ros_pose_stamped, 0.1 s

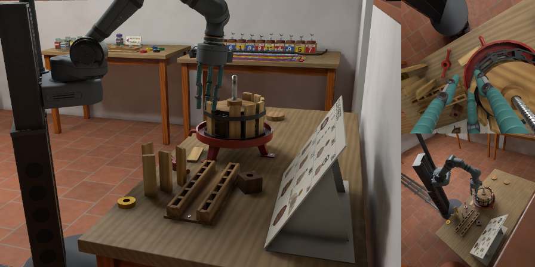R 470 -270 193, -13 -2 -99, 37 93 -7, 42. Base. Camera 12 -1556 556, 30 90 -32, 95 -33 -2
pose: {position: {x: 0.4703, y: -0.2702, z: 0.1929}, orientation: {x: -0.192, y: -0.979, z: 0.023, w: 0.063}}
gripper: {position: 0.0416}
base: {forward: 0.0000, left: 0.0000, turn_left: 0.000}

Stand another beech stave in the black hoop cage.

pose: {position: {x: 0.4703, y: -0.2702, z: 0.1929}, orientation: {x: -0.192, y: -0.979, z: 0.023, w: 0.064}}
gripper: {position: 0.0529}
base: {forward: -0.0001, left: 0.0001, turn_left: 0.000}
